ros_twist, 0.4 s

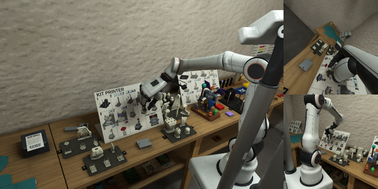R 436 364 204, 16 12 -98, -29 95 7, 0, tips 19 52 176, 24 81 178, 10 64 89, -14 61 79, -31 60 72. Base. Camera -479 646 853, 83 -22 -51, -22 -97 6

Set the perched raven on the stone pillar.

twist: {linear: {x: 0.141, y: -0.171, z: 0.090}, angular: {x: 0.02, y: 0.00, z: -0.02}}
gripper: {position: 0.000}
thumb: {thumb_x: 0.000, thumb_y: 0.000, thumb_z: 0.000}
index: {index_x: 0.000, index_y: 0.000, index_z: 0.000}
middle: {middle_x: 0.000, middle_y: 0.000, middle_z: 0.000}
ring: {ring_x: 0.000, ring_y: 0.000, ring_z: 0.000}
little: {little_x: 0.000, little_y: 0.000, little_z: 0.000}
cmd_vel: {linear: {x: 0.000, y: 0.000}, angular: {z: 0.000}}
